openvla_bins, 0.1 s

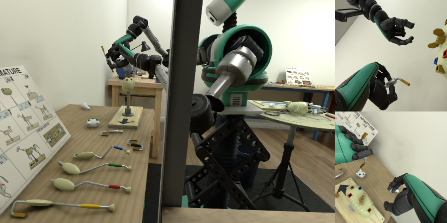R -236 -257 1079, -2 97 24, -95 6 -32, 32, tips 16 23 125, 24 70 126, 6 70 125, -10 41 66, -22 39 59. L -266 -217 915, -95 32 -4, 31 88 -37, 5, tips 18 -32 107, 18 -59 108, 6 -45 63, -10 -43 56, -22 -41 51. Base. Camera 1190, 7 -96 -26

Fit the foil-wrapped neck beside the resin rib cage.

128 128 128 128 128 128 86 128 128 128 128 128 128 128 128 128 128 128 128 128 128 128 138 126 134 131 127 141 0 128 128 128 128 128 128 128 128 128 128 128 128 128 128 128 128 128 128
